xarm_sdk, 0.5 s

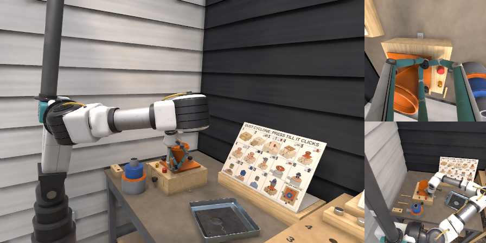R 535 -108 121, 26 14 -95, -84 52 -15, 20, tips 0 -11 196, 4 13 196, -25 -2 200. Base. Camera -24 -962 579, 55 81 -22, 83 -56 4
arm.set_servo_cartesian([535.1, -108.2, 120.9, -170.9, 14.9, -119.1])
arm.set_gripper_position(98)
arm.move_thumb(0.0, -10.9, 195.8)
arm.move_index(4.0, 13.2, 195.7)
arm.move_middle(-24.7, -1.9, 199.5)
base.move(0.0, 0.0, 0.0)

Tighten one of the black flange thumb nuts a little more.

arm.set_servo_cartesian([536.1, -100.8, 124.4, -170.7, 15.8, -117.3])
arm.set_gripper_position(126)
arm.move_thumb(0.0, -18.3, 197.3)
arm.move_index(15.4, 8.5, 197.3)
arm.move_middle(-22.7, 8.4, 200.0)
base.move(0.1, 0.6, 0.0)
